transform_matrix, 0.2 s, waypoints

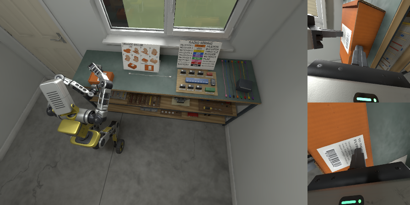R 574 -24 88, 34 6 -94, 94 3 35, 0. L 450 -26 56, 91 3 -41, -41 -1 -91, 0. Base. Camera -231 -806 1233, 42 12 -90, 18 -98 -5
right matrix: -0.048 0.938 0.344 0.574 0.998 0.030 0.058 -0.024 0.044 0.346 -0.937 0.088; gripper: 0.000
left matrix: 0.029 -0.414 0.910 0.450 -1.000 -0.013 0.026 -0.026 0.002 -0.910 -0.415 0.056; gripper: 0.000
base: 0.000 0.000 0.000

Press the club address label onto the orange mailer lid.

right matrix: -0.045 0.957 0.285 0.548 0.998 0.029 0.059 -0.025 0.048 0.287 -0.957 0.080
left matrix: 0.029 -0.418 0.908 0.452 -1.000 -0.013 0.026 -0.026 0.001 -0.909 -0.418 0.055
